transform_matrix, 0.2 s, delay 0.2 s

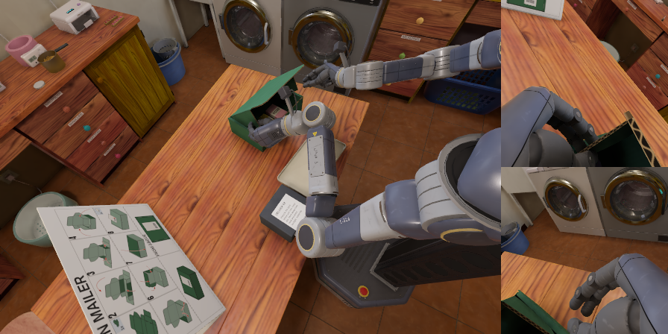R 533 -132 942, 68 40 -62, 39 -91 -16, 8, tips 17 34 124, 25 56 126, 7 57 125, -10 43 56, -22 42 51. L 569 121 934, 80 -29 -52, -19 -95 24, 0, tips 14 -37 124, 23 -51 124, 5 -51 125, -10 -42 56, -22 -41 51. Base. Camera 200 472 1550, 39 -31 -87, -75 -65 -10
right matrix: 0.626 0.390 0.675 0.533 0.130 -0.906 0.403 -0.132 0.769 -0.165 -0.618 0.942; gripper: 0.008; thumb: 0.017 0.034 0.124; index: 0.025 0.056 0.126; middle: 0.007 0.057 0.125; ring: -0.010 0.043 0.056; little: -0.022 0.042 0.051
left matrix: 0.571 -0.186 0.800 0.569 0.098 -0.952 -0.291 0.121 0.815 0.245 -0.525 0.934; gripper: 0.000; thumb: 0.014 -0.037 0.124; index: 0.023 -0.051 0.124; middle: 0.005 -0.051 0.125; ring: -0.010 -0.042 0.056; little: -0.022 -0.041 0.051
base: 0.000 0.000 0.000

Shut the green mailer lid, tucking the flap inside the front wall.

right matrix: 0.627 0.591 0.507 0.518 0.397 -0.803 0.444 -0.118 0.670 -0.077 -0.738 0.983; gripper: 0.009; thumb: 0.015 0.035 0.124; index: 0.024 0.059 0.126; middle: 0.006 0.059 0.126; ring: -0.010 0.040 0.065; little: -0.021 0.040 0.058
left matrix: 0.579 -0.191 0.792 0.569 0.094 -0.950 -0.298 0.120 0.810 0.247 -0.532 0.932; thumb: 0.016 -0.062 0.114; index: 0.021 -0.043 0.121; middle: 0.005 -0.037 0.116; ring: -0.010 -0.043 0.056; little: -0.021 -0.041 0.051
